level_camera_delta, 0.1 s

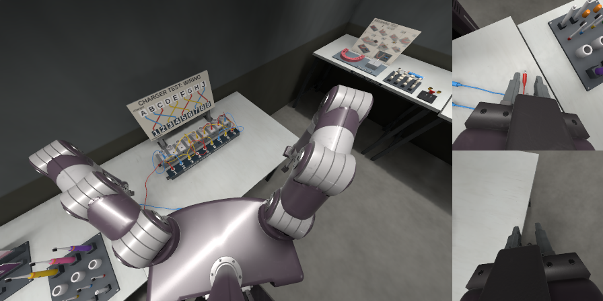R 352 725 415, 22 89 41, 88 0 -48, 32. L -452 828 79, 5 81 -58, -100 3 -4, 32. Base. Camera 908, 0 85 53, 100 0 0

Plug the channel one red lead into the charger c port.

R500501501 L500517498483493501500 B500500500
